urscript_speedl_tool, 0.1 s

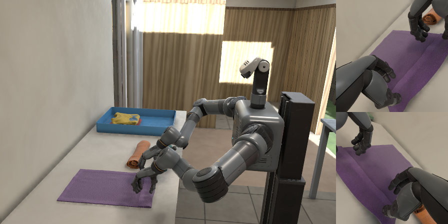R -75 745 1346, -4 100 0, -98 -4 -20, 38, tips 17 19 124, 26 74 124, 6 74 124, -15 74 121. L -82 746 1175, -3 100 0, 94 3 -33, 38, tips 17 -19 124, 26 -74 125, 6 -74 125, -15 -74 121. Base. Camera 1605, 1 30 95, 100 -3 0

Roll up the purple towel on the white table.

speedl(in_tool([0.005, -0.020, 0.022, -0.21, -0.07, 0.00]), a=5) # right
rq_move(153) # right
set_thumb([0.000, 0.000, 0.000]) # right
set_index([0.000, 0.000, 0.000]) # right
set_middle([0.000, 0.000, 0.000]) # right
set_ring([0.000, 0.000, 0.000]) # right
speedl(in_tool([0.005, 0.025, 0.016, 0.16, -0.08, 0.00]), a=5) # left
rq_move(153) # left
set_thumb([0.000, 0.000, 0.000]) # left
set_index([0.000, 0.000, 0.000]) # left
set_middle([0.000, 0.000, 0.000]) # left
set_ring([0.000, 0.000, 0.000]) # left
set_base([0.000, 0.000, 0.00])
